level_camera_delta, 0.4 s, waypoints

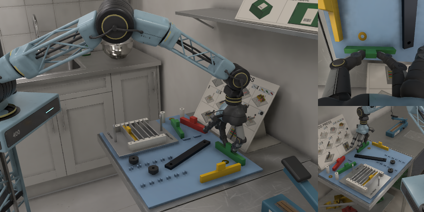R 251 623 1123, -2 100 4, -46 -4 89, 28, tips 0 -27 176, 30 124 157, 0 25 178, -30 124 157. Camera 1489, -2 37 93, 100 4 0

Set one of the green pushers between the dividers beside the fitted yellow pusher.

R500501500500500500483t500517494i500488510m500474490r500487510
